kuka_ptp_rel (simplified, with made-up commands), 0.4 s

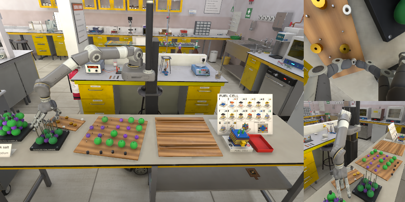R joints -45 75 -20 49 7 65 -43, 652 456 19, 3 5 -100, 61 79 5, 9, tips 0 -19 158, 30 123 158, 0 13 160, -30 120 161. Torso joints 874. Base. Camera -8 1478 775, -6 -87 -49, -100 5 3

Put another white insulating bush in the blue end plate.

PTP_REL {A1 -0.59, A2 -3.09, A3 -0.60, A4 1.22, A5 -1.81, A6 2.93, A7 -0.42}
GRIP(0.0)
SET_thumb({thumb_x 0.0, thumb_y 2.7, thumb_z -1.4})
SET_index({index_x 0.0, index_y -9.1, index_z 7.1})
SET_middle({middle_x 0.0, middle_y -3.5, middle_z -1.6})
SET_ring({ring_x 0.0, ring_y -10.1, ring_z 8.7})
